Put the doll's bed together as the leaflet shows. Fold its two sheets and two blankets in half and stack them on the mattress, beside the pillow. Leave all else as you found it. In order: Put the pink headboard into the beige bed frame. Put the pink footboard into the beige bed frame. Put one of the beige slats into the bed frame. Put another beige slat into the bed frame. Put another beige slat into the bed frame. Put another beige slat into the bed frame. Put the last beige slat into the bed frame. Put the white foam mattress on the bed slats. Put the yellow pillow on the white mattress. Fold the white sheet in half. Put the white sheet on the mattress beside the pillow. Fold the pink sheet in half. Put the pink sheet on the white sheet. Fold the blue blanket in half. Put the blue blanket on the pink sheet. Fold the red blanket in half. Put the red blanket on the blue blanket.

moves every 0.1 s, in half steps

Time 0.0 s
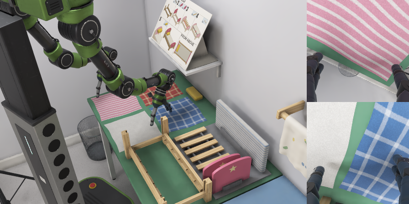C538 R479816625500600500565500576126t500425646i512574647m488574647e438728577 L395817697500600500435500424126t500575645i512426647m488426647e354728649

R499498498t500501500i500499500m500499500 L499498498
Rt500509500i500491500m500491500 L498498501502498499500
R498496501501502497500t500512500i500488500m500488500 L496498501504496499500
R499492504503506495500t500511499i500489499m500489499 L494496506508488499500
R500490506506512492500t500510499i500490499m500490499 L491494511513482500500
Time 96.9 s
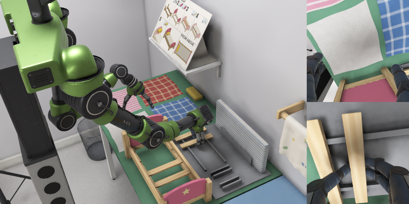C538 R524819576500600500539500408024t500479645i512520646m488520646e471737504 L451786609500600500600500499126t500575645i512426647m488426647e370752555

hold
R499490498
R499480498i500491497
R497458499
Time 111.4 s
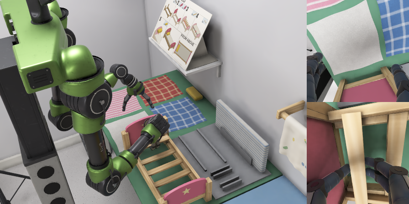C538 R468803559491598517542519411023t500479645i512519647m488520646e429754465 L451786609500600500600500499126t500575645i512426647m488426647e370752556

hold
hold
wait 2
R498502501
R499508503500502500500
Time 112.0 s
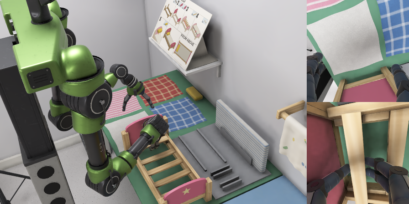C538 R467804559491598518542520411023t500479645i512519647m488520646e428754464 L451786609500600500600500499126t500575645i512426647m488426647e370752556

R499512503
R498512501
R498512501
R498512501
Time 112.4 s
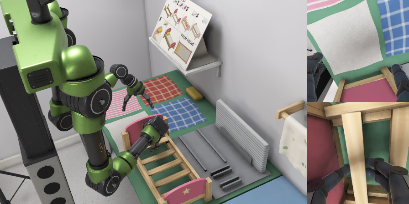C538 R467806559491598518541520411023t500479645i512520647m488520646e428754464 L451786609500600500600500499126t500575645i512426647m488426647e370752556

R497514499
R497512499
R497510499
R499508498
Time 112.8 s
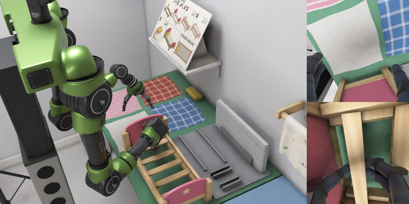C538 R467808559491598518541520411023t500479645i512520647m488520646e428754464 L451786609500600500600500499126t500575645i512426647m488426647e370752556

R499508498
hold
R498504501
hold
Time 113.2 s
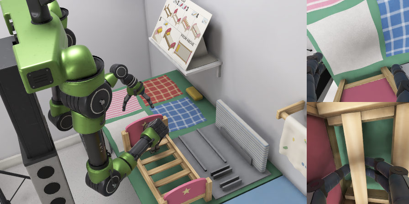C538 R467810559491598518541520411023t500479645i512519647m488520646e428754464 L451786609500600500600500499126t500575645i512426647m488426647e370752556

Rm500492497
hold
hold
Rt500506498i500494498m500494498
Rt500502500i500498500m500498500
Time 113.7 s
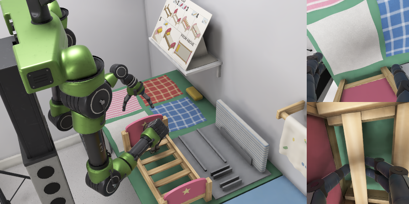C538 R467810559491598518541520411024t500479645i512520647m488520646e428754464 L451786609500600500600500499126t500575645i512426647m488426647e370752556

Rt500499500i500501500m500501500
Rt500498500i500502500m500502500
Rt500498500i500502500m500502500
hold
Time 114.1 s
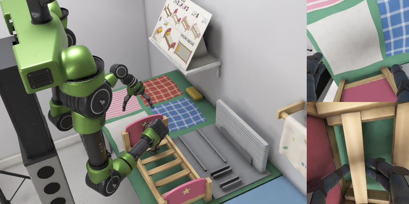C538 R467810559491598518541520411028t500477645i512522647m488522646e428754464 L451786609500600500600500499126t500575645i512426647m488426647e370752556

hold
Rt500498500
hold
Rt500498499
Rt500498499
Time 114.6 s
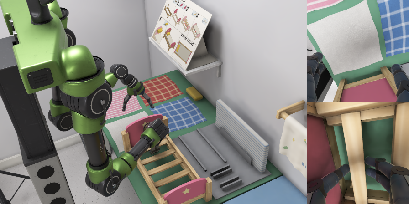C538 R467810559491598518541520411028t500477645i512522647m488522646e428754464 L451786609500600500600500499126t500575645i512426647m488426647e370752556

hold
R498498501
Rt500498500
hold
R498494501t500498500
R498490501
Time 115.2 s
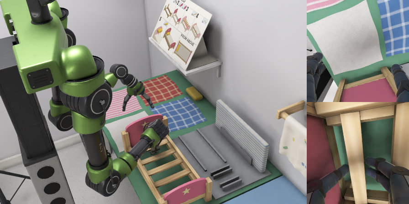C538 R467810559491598518541520411029t500476645i512522647m488522646e428754464 L451786609500600500600500499126t500575645i512426647m488426647e370752556

R499484498
R499484498t500498500
R501486496
R501490491
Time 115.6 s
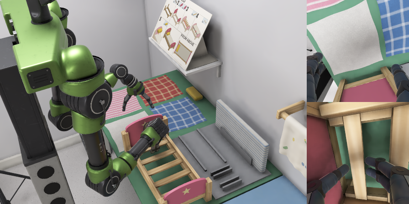C538 R467808559491598518541520411030t500475645i512522647m488522646e428754464 L451786609500600500600500499126t500575645i512426647m488426647e370752556

R503492489
R504496486t500501501i500502500m500501500
R504498486
R501498491m500501500
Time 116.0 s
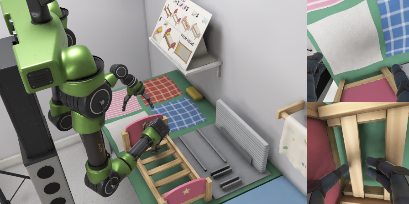C538 R468807557491598518541520411031t500475645i512523647m488523646e427754463 L451786609500600500600500499126t500575645i512426647m488426647e370752556

hold
hold
R499498498
R503490495501498497500
R506478492502496493500
